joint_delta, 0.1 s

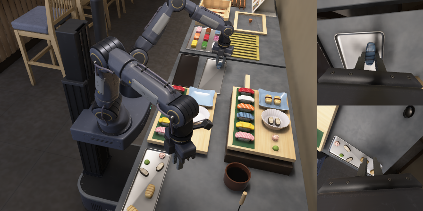R joints -5 14 -36 76 -9 82 -70, 412 -460 1031, 1 0 -100, 64 -77 0, 16. L joints 29 32 8 77 -26 65 68, 496 440 871, 0 0 -100, 98 -18 0, 25. Torso joints 434. Base. Camera 477 -1025 1753, -17 74 -65, 97 25 2

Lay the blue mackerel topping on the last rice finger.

L487467510493505542472499
